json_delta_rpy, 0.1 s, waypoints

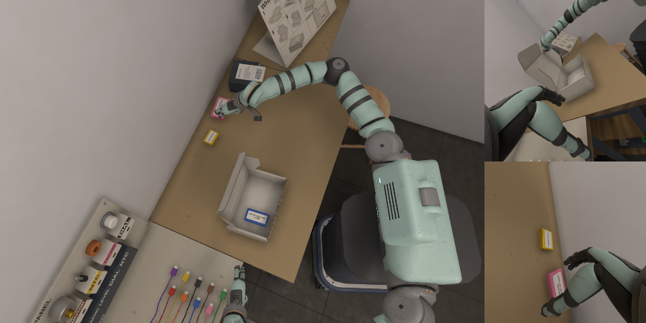R 634 -446 901, 6 -33 -94, 98 20 -1, 74, tips 12 -4 104, 18 82 105, 3 82 105. L 561 185 932, -4 -18 -98, -12 98 -17, 81, tips 12 10 103, 17 -89 104, 4 -89 105. Base. Camera 483 184 1977, 8 -37 -93, -100 -4 -8

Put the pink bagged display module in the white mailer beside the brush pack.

{"right": {"position": {"x": 29.0, "y": -36.8, "z": -11.7}, "rotation": {"roll": -0.3, "pitch": -0.2, "yaw": -18.8}, "thumb": {"thumb_x": 0.1, "thumb_y": 0.1, "thumb_z": 0.0}, "index": {"index_x": 0.0, "index_y": 0.2, "index_z": 0.0}, "middle": {"middle_x": 0.0, "middle_y": 0.0, "middle_z": -0.1}}, "left": {"position": {"x": -0.7, "y": 0.1, "z": 0.4}, "rotation": {"roll": -0.3, "pitch": 0.3, "yaw": 0.1}, "thumb": {"thumb_x": 0.0, "thumb_y": 0.1, "thumb_z": 0.0}, "index": {"index_x": 0.8, "index_y": 0.7, "index_z": 0.1}, "middle": {"middle_x": 0.4, "middle_y": -0.3, "middle_z": 0.2}}, "base": {"forward": 0.4, "left": -0.1, "turn_left": 0.1}}
